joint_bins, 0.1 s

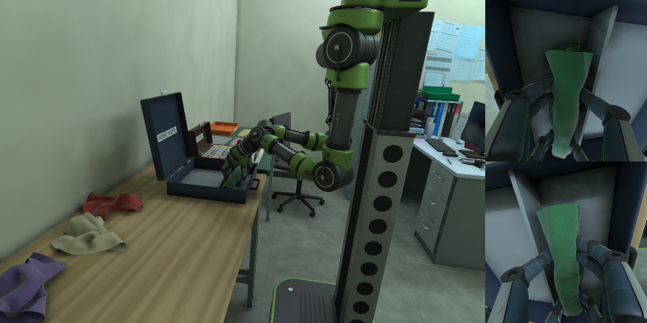R joints -17 -17 120 -15 -55 -157, 449 -135 869, 18 4 -98, -98 3 -18, 26, tips 0 -23 146, 12 21 148, -12 20 147. L joints -40 -6 110 -30 -62 -138, 453 -10 869, 19 -6 -98, 98 -3 19, 24, tips 0 22 146, 12 -19 147, -12 -21 147. Torso joints 663. Base. Camera 224 1175 1356, 15 -94 -31, -98 -17 5

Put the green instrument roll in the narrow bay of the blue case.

128 128 128 128 128 128 23 128 128 128 128 128 128 128 128 128 128 128 128 128 128 128 19 128 128 128 128 128 128 128 128 128 128 128 128 128
